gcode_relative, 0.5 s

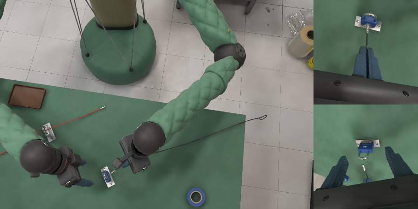R 932 30 102, 15 40 -91, -85 -42 -32, 70. L 900 157 89, 25 -40 -88, -89 -44 -5, 1. Camera 986 255 1034, -30 1 -96, 0 100 1

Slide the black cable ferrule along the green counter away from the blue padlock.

T1 G91 G1 X5.3 Y7.7 Z-13.0 A0.4 B0.1 C0.0 S34.0
T2 G91 G1 X12.8 Y-26.1 Z-16.1 A0.0 B0.0 C0.0 S0.2
